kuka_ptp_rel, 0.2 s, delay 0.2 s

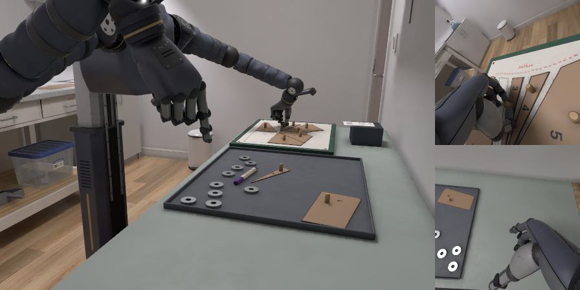R joints 10 68 19 100 84 -101 35, 426 -456 255, -26 48 -84, 88 -23 -41, 72, tips 15 -12 123, 15 106 124, 6 44 75, -10 40 66, -21 39 60. L joints 45 71 -66 73 53 -96 134, 390 644 24, -4 3 -100, 64 -77 -5, 4, tips 18 -32 107, 18 -59 109, 6 -44 71, -10 -40 63, -22 -40 58. Torso joints 714. Base. Camera 687 -977 363, -34 90 -26, 94 35 0

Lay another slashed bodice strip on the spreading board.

L: GRIP(11.1)
L: SET_thumb({thumb_x 0.0, thumb_y 0.0, thumb_z -1.2})
L: SET_index({index_x -0.1, index_y -1.1, index_z -0.5})
L: SET_middle({middle_x 0.1, middle_y -0.1, middle_z 1.7})
L: SET_ring({ring_x 0.1, ring_y 0.1, ring_z 1.7})
L: SET_little({little_x -0.3, little_y 0.0, little_z 1.1})
